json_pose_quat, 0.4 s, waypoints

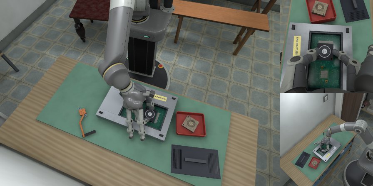R 601 222 56, 5 53 -85, 100 -8 0, 38, tips 0 -32 176, 30 126 156, 0 29 178, -30 127 155. Camera 932 271 793, -49 -14 -86, -29 96 1
{"arm": {"position": [0.601, 0.222, 0.056], "rotation": [0.185, -0.707, -0.652, -0.203], "gripper": 0.038, "thumb": [0.000, -0.032, 0.176], "index": [0.030, 0.126, 0.156], "middle": [0.000, 0.029, 0.178], "ring": [-0.030, 0.127, 0.155]}}

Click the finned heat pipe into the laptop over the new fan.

{"arm": {"position": [0.601, 0.222, 0.058], "thumb": [0.000, -0.030, 0.176], "index": [0.030, 0.125, 0.156], "middle": [0.000, 0.027, 0.178], "ring": [-0.030, 0.126, 0.156]}}
